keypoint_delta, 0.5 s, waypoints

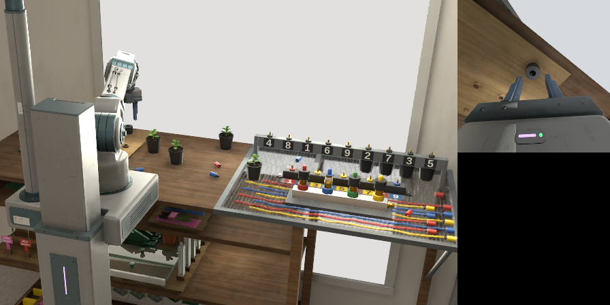R -388 885 2347, 1 100 -1, 91 -1 42, 47. Base. Camera 962, 1 40 92, 100 -3 0

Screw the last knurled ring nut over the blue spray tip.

R500505500499499500499500501 B500500500
